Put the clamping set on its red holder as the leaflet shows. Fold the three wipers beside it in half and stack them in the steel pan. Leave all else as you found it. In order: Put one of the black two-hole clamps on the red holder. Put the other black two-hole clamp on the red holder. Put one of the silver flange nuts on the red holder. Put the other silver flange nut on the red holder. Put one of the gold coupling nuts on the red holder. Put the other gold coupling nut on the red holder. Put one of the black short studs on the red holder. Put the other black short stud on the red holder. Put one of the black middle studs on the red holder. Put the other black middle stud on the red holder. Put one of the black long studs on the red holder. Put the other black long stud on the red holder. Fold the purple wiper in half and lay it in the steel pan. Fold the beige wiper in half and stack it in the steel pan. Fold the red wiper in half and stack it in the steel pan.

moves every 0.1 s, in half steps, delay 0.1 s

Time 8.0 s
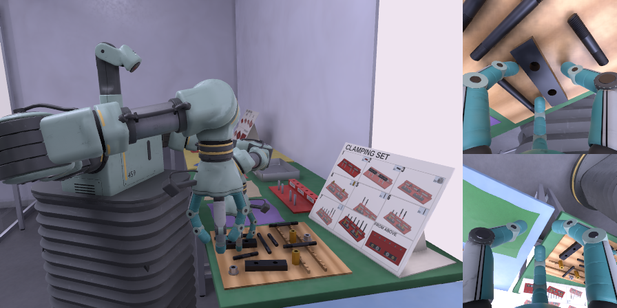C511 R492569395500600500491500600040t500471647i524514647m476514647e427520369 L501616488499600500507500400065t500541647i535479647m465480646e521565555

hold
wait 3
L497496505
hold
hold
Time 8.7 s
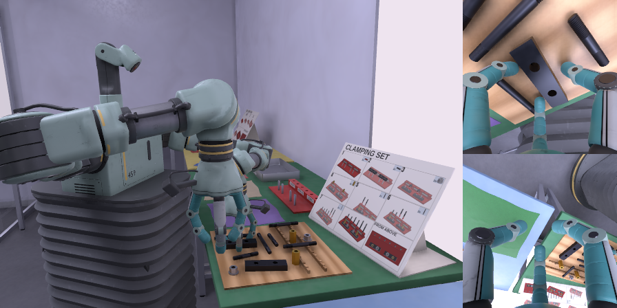C511 R492569395500600500491500600040t500471647i524514647m476514647e427520369 L501617488499600500507500400065t500541647i535479647m465480646e521565555

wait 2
Lt500491500i493505500m507504500
Lt500488500i489506500m510506500
Lt500488500i489506500m510506500
Lt500488500i489506500m510506500
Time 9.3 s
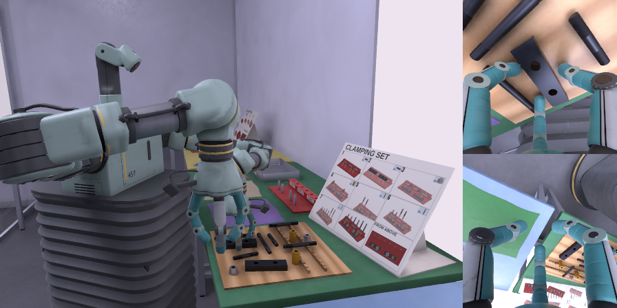C511 R492569395500600500491500600040t500471647i524514647m476514647e427520369 L501616488499600500507500400053t500534647i531482647m469482646e521565555

Lt500499500i495503500m505503500
Lt500501499i499501499m504503500
Lt500498499i498502499m502502500
Lt500483495i485510493m514509494
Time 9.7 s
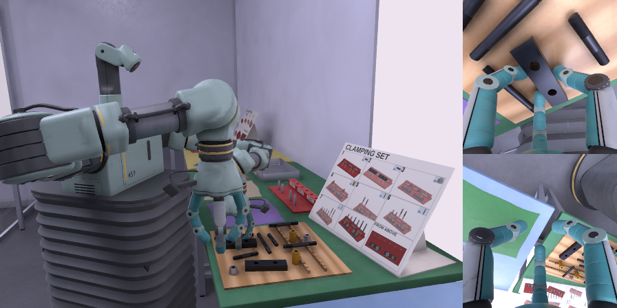C511 R492569395500600500491500600040t500471647i524514647m476514647e427520369 L501616488499600500507500400040t500530647i523486647m477486647e521565555

Lt500472488i472517483m526516484
Lt500464481i464522473m535522473
Lt500466482i475521481m524521481
Lt500470485i485518487m515517487
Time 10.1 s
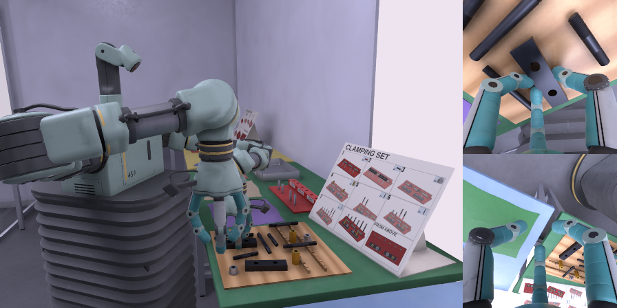C511 R492569395500600500491500600040t500471647i524514647m476514647e427520369 L501616488499600500507500400021t500527647i506488640m493488641e521565555

Lt500473487i489516490m511515490
L499496502t500475489i492514492m509514492
Lt500477490i494513494m507512494
Lt500479491i495513495m505512495
Li496512496m505511496
Lt500480492m504511496
L499496502t500481492i497511496m503510496
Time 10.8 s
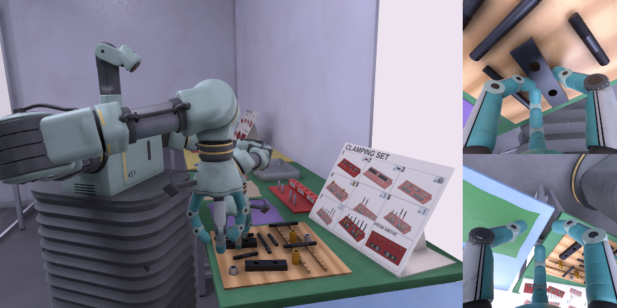C511 R492569395500600500491500600040t500471647i524514647m476514647e427520369 L501616488499600500507500400021t500527647i505487641m493487641e521565555

L499492502t500482493m503510496
L499490502i498511496
L499486502i498510497
L498482504t500483493m502509497
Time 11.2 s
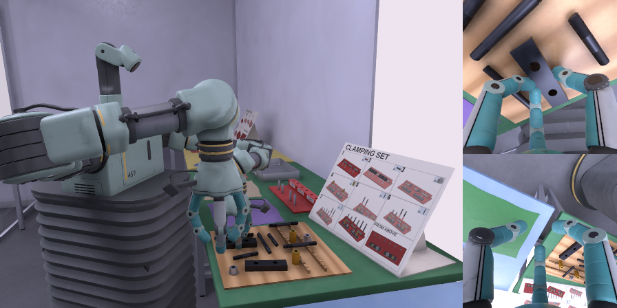C511 R492569395500600500491500600040t500471647i524514647m476514647e427520369 L501616488499600500507500400021t500528647i505487641m493487641e521565555

L498482504
L498482504
L499484502
L499486502
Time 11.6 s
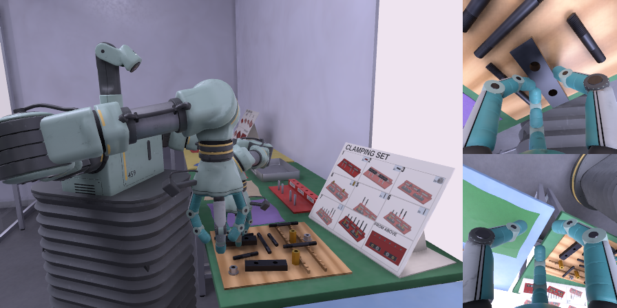C511 R492569395500600500491500600040t500471647i524514647m476514647e427520369 L501614488499600500507500400021t500528647i506487641m493487641e522563555

hold
hold
hold
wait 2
L499482506
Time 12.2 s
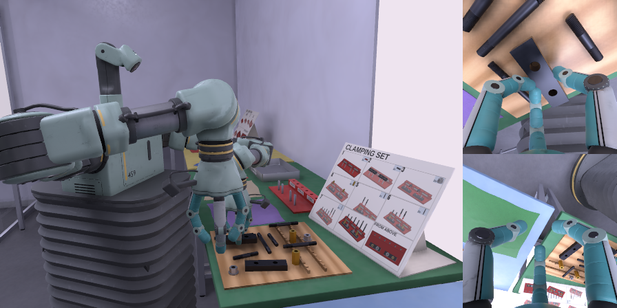C511 R492569395500600500491500600040t500471647i524514647m476514647e427520369 L501613488499600500507500400021t500528647i506487641m493487641e522563555

L500468509
L502446514
L503434520
L506428532500494500500
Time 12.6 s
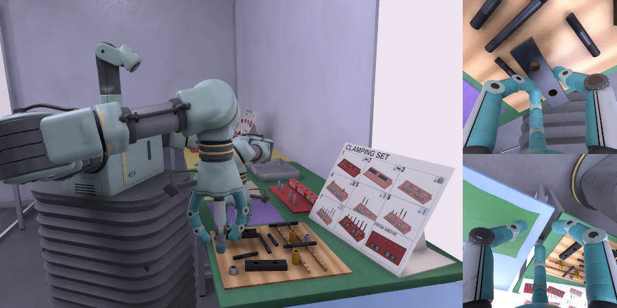C511 R492569395500600500491500600040t500471647i524514647m476514647e427520369 L501609489499600500507500400021t500528647i506487641m492488641e523560556

L512432547500488500500
L518448564500478500500
L523468577500470500500e493492578
L526484584500466500500
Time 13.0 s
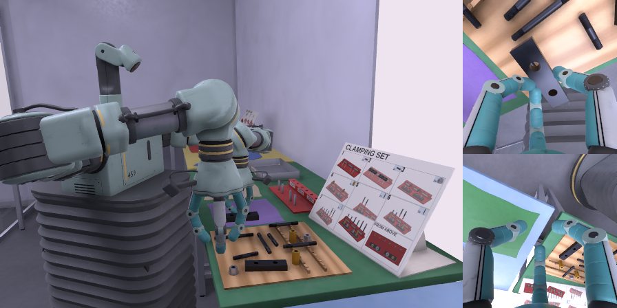C511 R492569395500600500491500600040t500471647i524514647m476514647e427520369 L504598498500600500515500401021t500528647i506487641m492488641e524553562

L526492588500464500500
R498498504 L527496586500464500500t500483494m503508497
L527496586501464498500
L527496586501464498500
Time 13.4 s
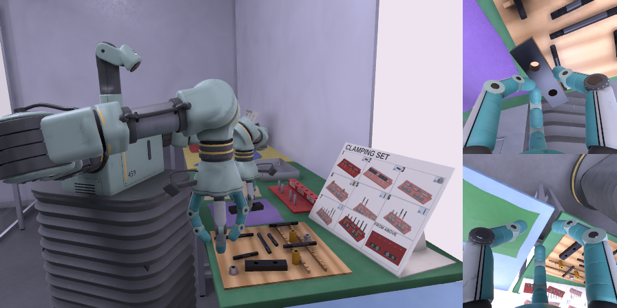C511 R492569395500600500491500600040t500471647i524514647m476514647e427520369 L508597512499600499536500407021t500528647i506488641m493487641e521553578

L527496586500464500500i498509497
L527496586500464500500t500484494m502507498
L527494586500464500500t500485494i499508498m501507498
L527494586503464499500i500508498
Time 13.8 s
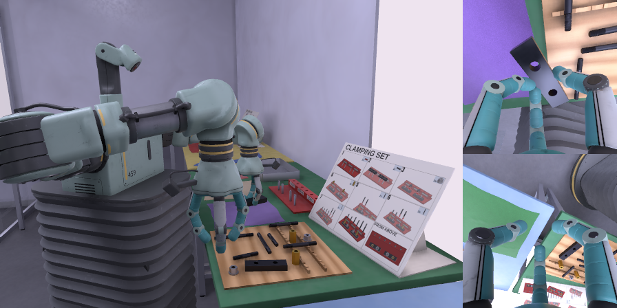C511 R492569395500600500491500600040t500471647i524514647m476514647e427520369 L513597527500600499555500416021t500528647i506487641m492487641e515553594

L525494585503464499500m501506498
L525496585500464500500t500486495
L525496585500462500500
L527496586500462500500
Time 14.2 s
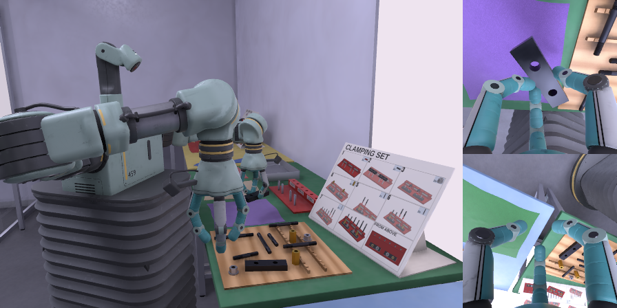C511 R492569395500600500491500600040t500471647i524514647m476514647e427520369 L518597542500600500571500430021t500528648i506487641m492487641e507551608

L527496586501464498500
L527494586501464498500
L525494585501464498500
L526494584500464500500
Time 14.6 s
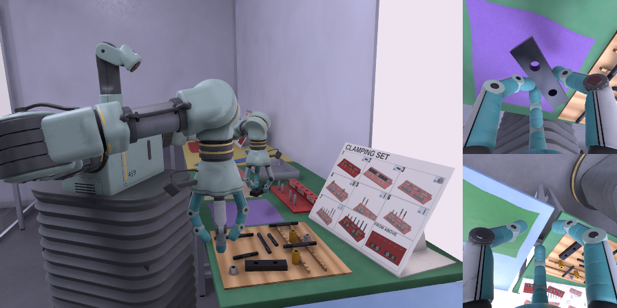C511 R492569395500600500491500600040t500471647i524514647m476514647e427520369 L523597557500600500585500447021t500528648i506487641m492487641e497549620

L526494584500464500500
L526494584501464498500
L525496585501464498500
L525496585501464498500t500484494i501509499m499508499
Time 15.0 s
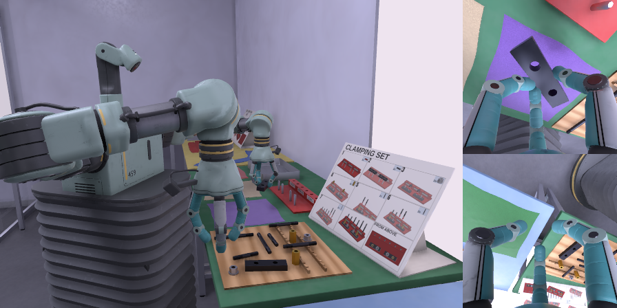C511 R492569396500600500491500600040t500471647i524514647m476514647e427520369 L528597571500600500594500467021t500528648i506487641m492487641e488547628

L525496585500464500500
L526494584501464498500
L526494584501464498500
L526494584501464498500
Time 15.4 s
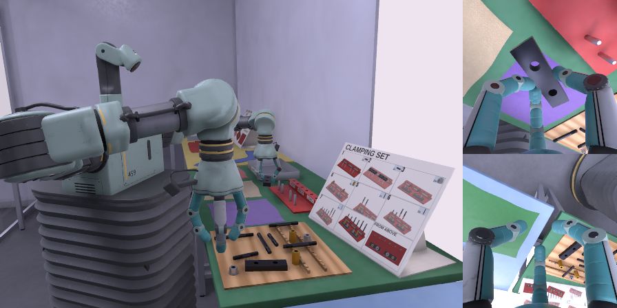C511 R492569396500600500491500600040t500471647i524514647m476514647e427520369 L532597586500600500599500488021t500528648i506488641m492488642e481544633

L524494583500464500500
L524494576500466500500
L519494567501470498500
L514494550501478498500
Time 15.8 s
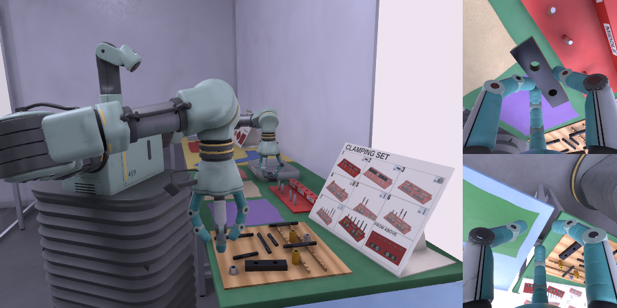C511 R492569396500600500491500600040t500471647i524514647m476514647e427520369 L537597600500600500600500509021t500528648i506488641m492488642e476542635

L509494534501486498500
L504494518501492498500
Lt500485494i501508499m499507499
hold
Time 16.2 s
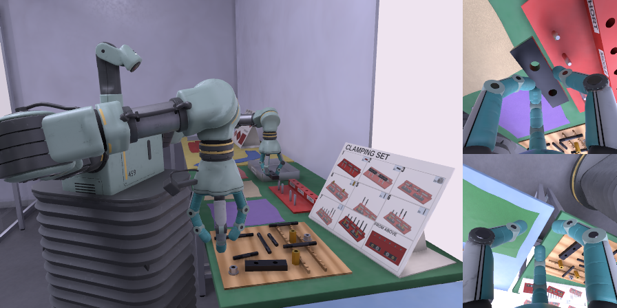C511 R492569396500600500491500600040t500471647i524514647m476514647e427520369 L539597606500600500598500518021t500528648i506488641m492488642e475542636

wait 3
L495494497
L496494495500500500500
hold
hold
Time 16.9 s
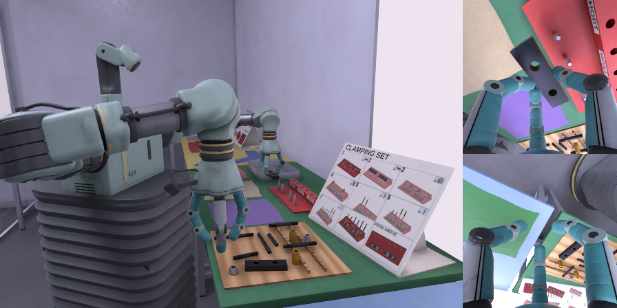C511 R492569396500600500491500600040t500471647i524514647m476514647e427520369 L539597606500600500598500518021t500528648i506487641m492487642e475542636

hold
L504496500t500483493i498510497m502508497
L512498502t500476489i491514492m509512492
L522500505i490514491m510513492
L528500508t500473488i489515490m512514491
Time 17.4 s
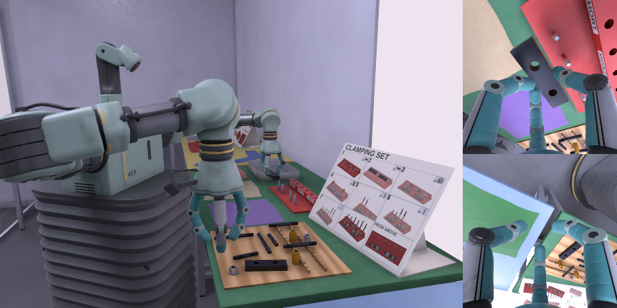C511 R492569396500600500491500600040t500471647i524514647m476514647e427520369 L540597606500600500598500518021t500528647i506488641m492488641e476542636

L530500507i489515491
L530502507
L529506506t500474489i490515492m510514492
L524510506
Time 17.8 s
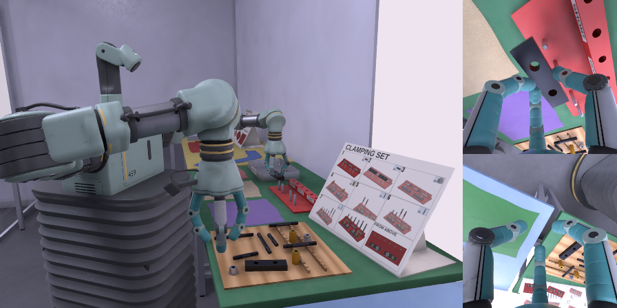C511 R492569396500600500491500600040t500471647i524514647m476514647e427520369 L545598607500600500598500518020t500527647i505488641m493488641e479544634

L513512505t500476490i491514492m509513493
L504512502t500477490i492514493m508512493
L497508501t500478491i494513494m507512494
Lt500479491i495513494m506511495
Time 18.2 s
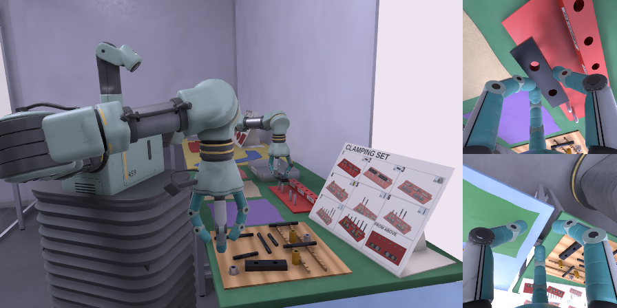C511 R492569396500600500491500600040t500471647i524514647m476514647e427520369 L549601608500600500598500518020t500527648i505488642m493488642e482545632

Li495512495
Lt500480492i496512495m505510496
hold
Lm504510496
hold
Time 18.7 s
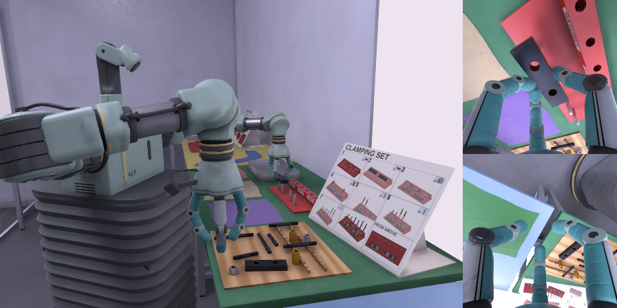C511 R492569396500600500491500600040t500471647i524514647m476514647e427520369 L549602608500600500598500518021t500528648i505488642m493487642e482545632

hold
L498496499i497512496
L499498497
L499502497t500481493
L499504497501502503500
L498506499
L498506499
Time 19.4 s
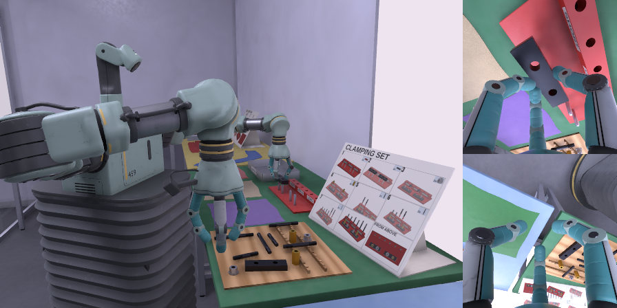C511 R492569396500600500491500600040t500471647i524514647m476514647e427520369 L549603608500600500598500518021t500528648i505488642m493488642e482546632

L496506498i497511496m503509496
L496506498
L496508498t500482493i498510497m502509497
L496508498
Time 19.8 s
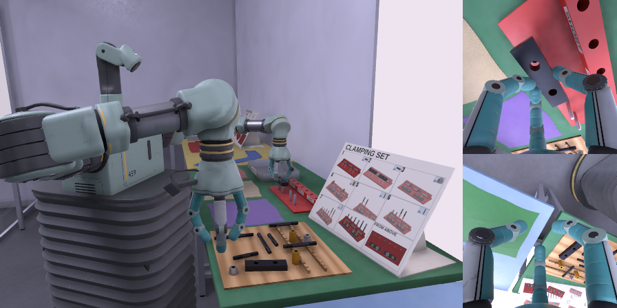C511 R492569396500600500491500600040t500471647i524514647m476514647e427520369 L549605608499600500599501517021t500528648i506488642m493488642e483546632

L498508499
L498508499t500481493m503509497
L498508499
L496508498
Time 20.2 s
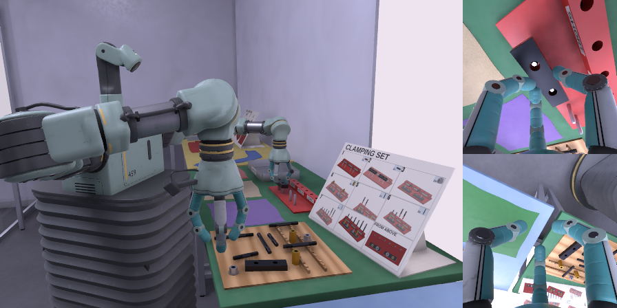C511 R492569396500600500491500600040t500471647i524514647m476514647e427520369 L549607609499600500599501517021t500528648i506488642m493488642e483547631

L496508498
L496506498
L496506498
L496506498t500482493m502508498
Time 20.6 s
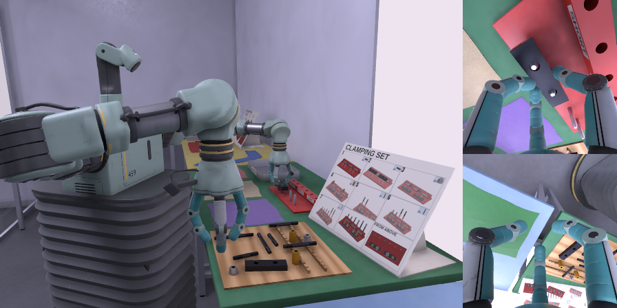C511 R492569396500600500491500600040t500471647i524514647m476514647e427520369 L549610609499600500599501517021t500528648i506488642m493488642e483548631

L496508498
L498508499
L498508499
L498508499
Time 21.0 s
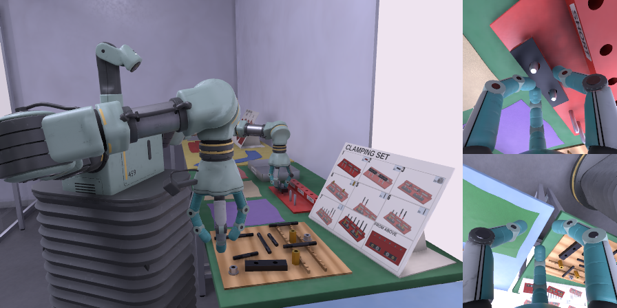C511 R492569396500600500491500600040t500471647i524514647m476514647e427520369 L549611608499600500599501517021t500528648i506488642m492488642e483548631

L496508498t500483493i499510497
L496506498
L496506498t500483494m501508498
L496504498
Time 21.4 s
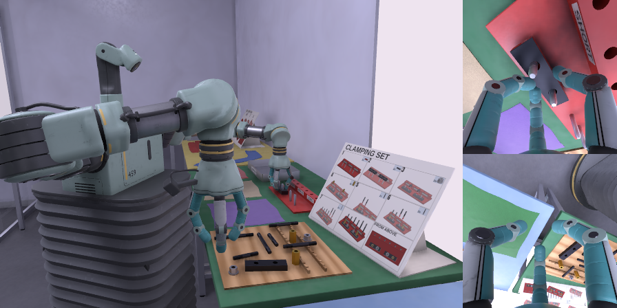C511 R492569396500600500491500600040t500471647i524514647m476514647e427520369 L549614608499600500599501517021t500528648i506488642m493488642e483549631

L496502498t500483493i498510497m502508497
L496494498
L498494499
hold
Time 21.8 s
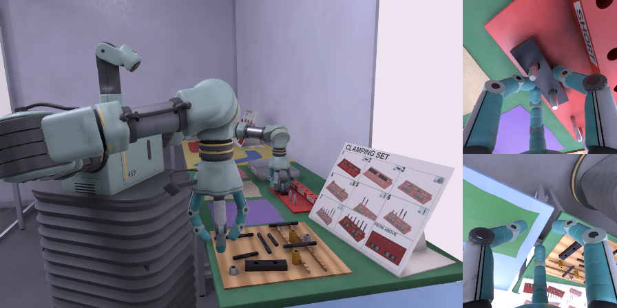C511 R492569396500600500491500600040t500471647i524514647m476514647e427520369 L549615608499600500599501517021t500528648i506488642m493488642e483549631

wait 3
Lt500484494i497508497m502506498
L496496498t500492498i499504499m501504499
Lt500501500i501500500m499500500
Lt500502500i502499500m498499500
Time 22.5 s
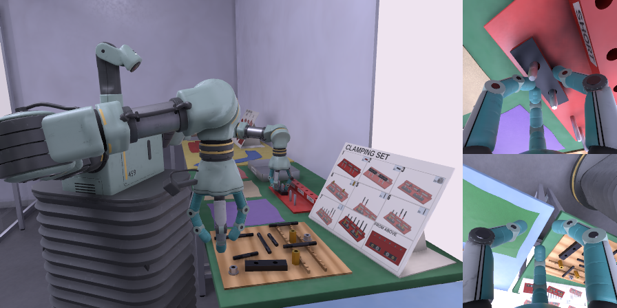C511 R492569396500600500491500600040t500471647i524514647m476514647e427520369 L549615608499600500599501517021t500528648i506487642m493487642e483549631

Lt500503499i503499500m497499500
Lt500503499i503499500m497499500
L498498499t500507499i514495502m487496502
Lt500504499i516497503m485497503
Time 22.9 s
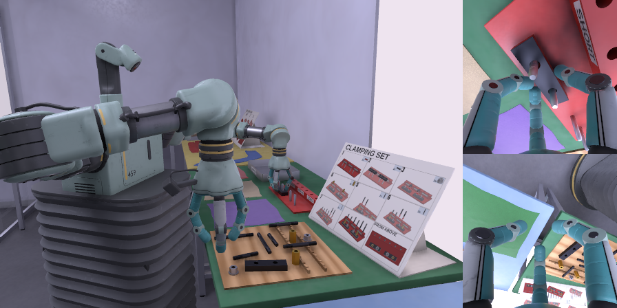C511 R492569396500600500491500600040t500471647i524514647m476514647e427520369 L549615608499600500599501517027t500532648i508486642m490486642e483549631

Lt500500499i515498503m486498503
Li510500503m491499503
Li506500502m495500502
Lm497500501
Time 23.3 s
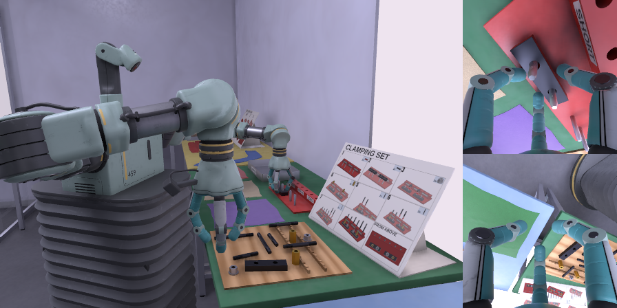C511 R492569396500600500491500600040t500471647i524514647m476514647e427520369 L549615608499600500599501517046t500534647i525483645m475483645e483549631

Lt500499500m498500500
Li501500500
Li501500500m499500500
hold
Lt500501500i502500500m499500500
L498486499t500506500i506497500m494497500
L498468499
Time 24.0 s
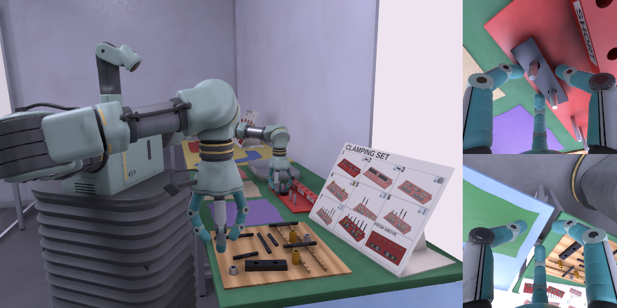C511 R492569396500600500491500600040t500471647i524514647m476514647e427520369 L549615608499600500599501517050t500533647i529484646m472483646e483549631

L498442499
L496420498m498499500
L493412483500504500500
L488416458500514500500
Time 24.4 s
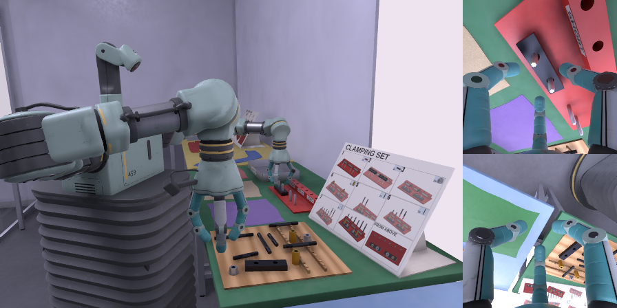C511 R492569396500600500491500600040t500471647i524514647m476514647e427520369 L549605608499600500599501517061t500539647i534481647m466481646e483547632

L482440427500524500500
L478466405500532500500
L475486392500536500500
L474494387500538500500
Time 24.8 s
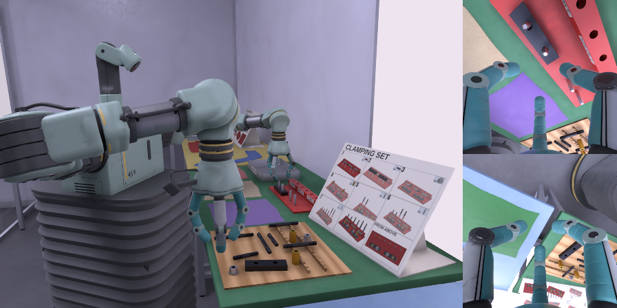C511 R492569396500600500491500600040t500471647i524514647m476514647e427520369 L546596596500600500600500503062t500539647i534481647m466481646e485545630

L473496384500540500500
L473498384500540500500
L473496384498540499500
L473496384498538499500
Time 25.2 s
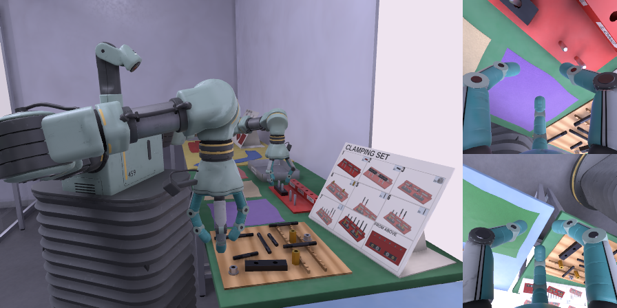C511 R492569396500600500491500600040t500471647i524514647m476514647e427520369 L543596576500600501598500480062t500539647i534481647m466481646e491548625

L475496385500538500500
L474498387500538500500
L474498387499540502500
L472498386499540502500
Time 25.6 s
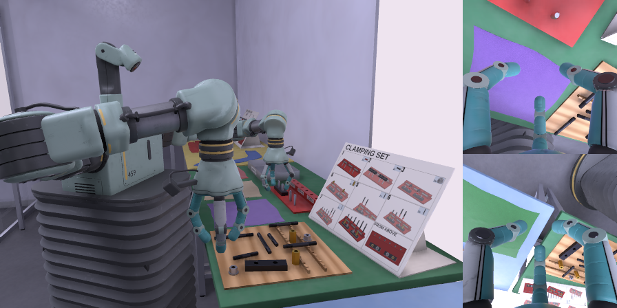C511 R492569395500600500491500600040t500471647i524514647m476514647e427520369 L539596559500600501592500460062t500539647i534481647m466481646e500550616

L475496385500540500500
L475496385498538499500
L475496385498538499500
L474498387500538500500
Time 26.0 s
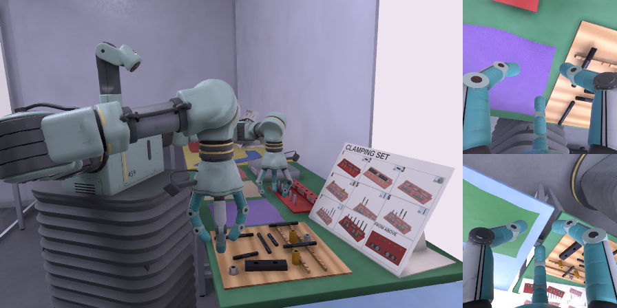C511 R492569395500600500491500600040t500471647i524514647m476514647e427520369 L535596537500600501578500438062t500539647i534481647m466481646e510551603

L474498387500540500500
L474496387500540500500
L475496385498538499500
L475496385498538499500
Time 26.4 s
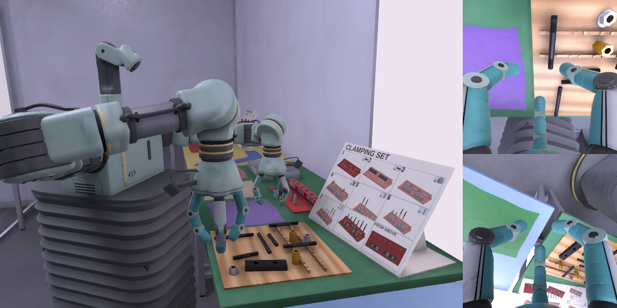C511 R492569395500600500491500600040t500471647i524514647m476514647e427520369 L531596517500600501562501421062t500539647i534481647m466481646e518551587

L474498387498538499500e525504389
L474498387500540500500
L474498387500540500500
L474496387498540499500
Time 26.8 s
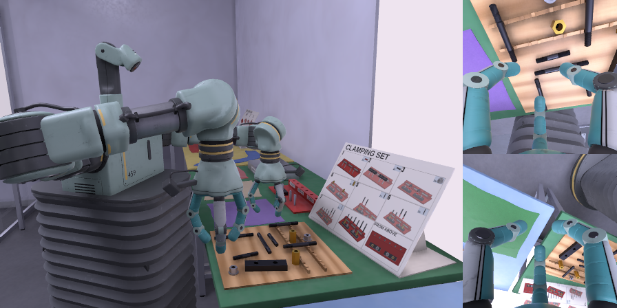C511 R492569395500600500491500600040t500471647i524514647m476514647e427520369 L527596497500600501542501409062t500539647i534481647m466481646e523551568

L474496387498538499500
L474496389498538499500
L474504389498538499500
L475514392498536499500e483506390
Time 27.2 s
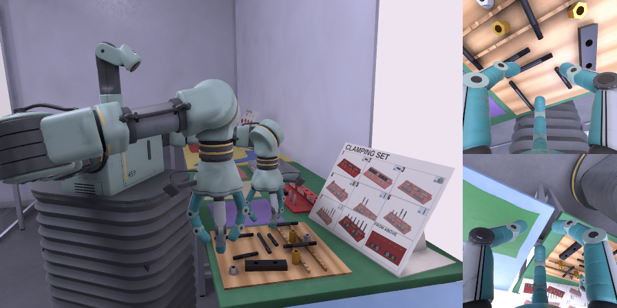C511 R492569395500600500491500600040t500471647i524514647m476514647e427520369 L523596477501600501520501402062t500539647i534481647m466481646e524548549

L480528401498530499500
L484540419500524500500
L489540440500518500500
L492534460497512501500
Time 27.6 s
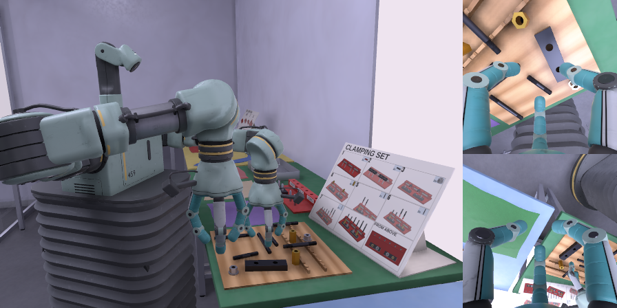C511 R492569395500600500491500600040t500471647i524514647m476514647e427520369 L520601461501600501502501400062t500539647i534481647m466481646e521549532

L494522477
L497510492498502499500
L498500499
hold
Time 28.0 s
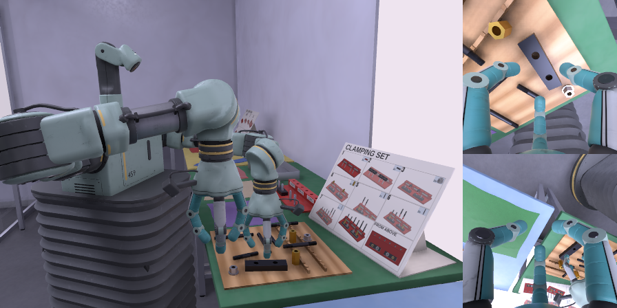C511 R492569395500600500491500600040t500471647i524514647m476514647e427520369 L519605456500600500498500400062t500539647i534481647m466481646e519552527

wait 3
L500498504
L501498507
hold
hold
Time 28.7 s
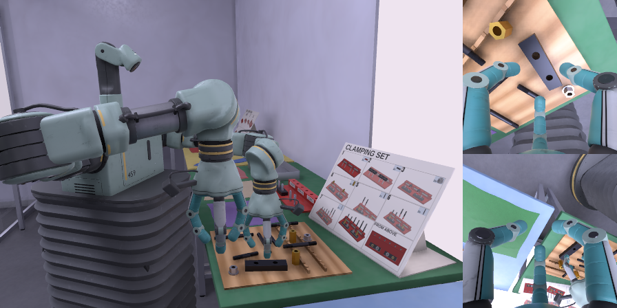C511 R492569395500600500491500600040t500471647i524514647m476514647e427520369 L519605456501600500498500400062t500539647i534481647m466481646e520552527

hold
hold
L499504502
L497512501
L496520503
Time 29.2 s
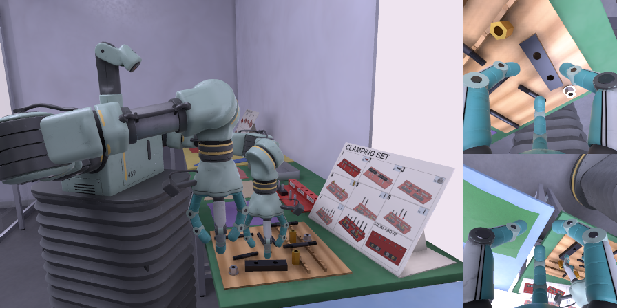C511 R492569395500600500491500600040t500471647i524514647m476514647e427520369 L519606457501600500498500400062t500539647i534481647m466481646e520552527

L496526503
L496530503499502502500
L496530503
L496530503
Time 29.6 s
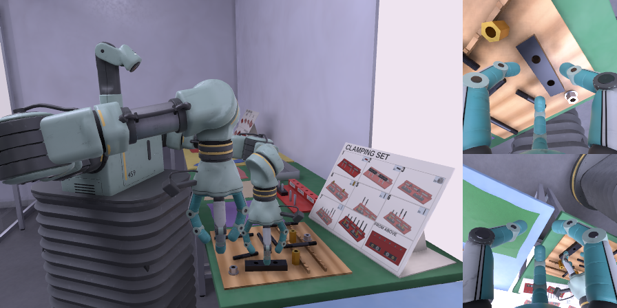C511 R492569395500600500491500600040t500471647i524514647m476514647e427520369 L519610457500600500498500400062t500539647i534481647m466481646e519555527

L498530504
L498524504
L499518502
L498510504
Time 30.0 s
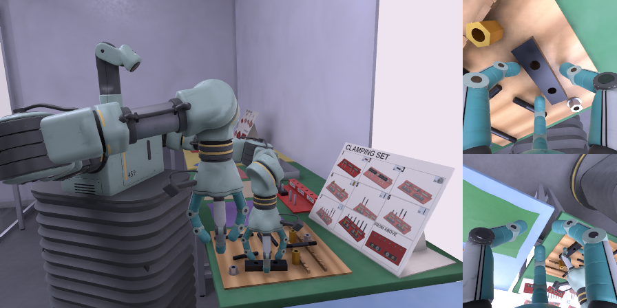C511 R492569395500600500491500600040t500471647i524514647m476514647e427520369 L519616457500600500497500400062t500539647i534481647m466481646e519559527

hold
hold
hold
Lt500492500i493504500m507504500
Lt500488500i490506500m510506500
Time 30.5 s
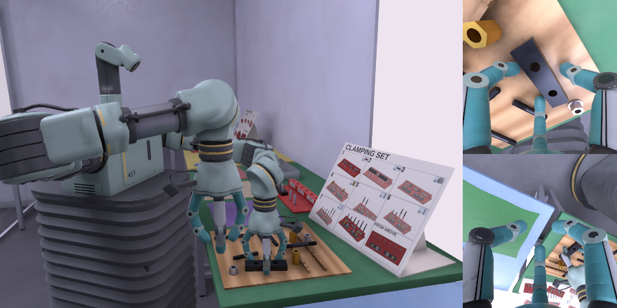C511 R492569395500600500491500600040t500471647i524514647m476514647e427520369 L519617457500600500497500400062t500539647i534481646m466481646e518560527

Lt500488500i490506500m510506500
Lt500489500i490506500m510506500
Lt500497499i497501499m503502499
Lt500486494i484510492m516510492
